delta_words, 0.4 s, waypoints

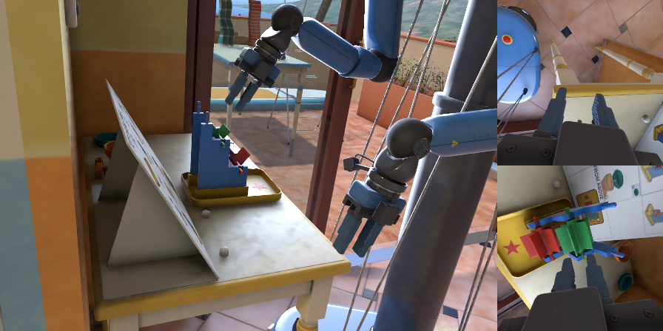R -9 245 963, -47 86 -19, -84 -50 -19, 20. L 231 420 650, -29 96 -7, -90 -29 -32, 38. Base. Camera 471, 4 39 92, 100 -9 0

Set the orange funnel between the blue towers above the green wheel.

R left 50 away 50 tipnear 10 cw 12 tipright 4 open 40 L up 1 tipaway 1 B500500500
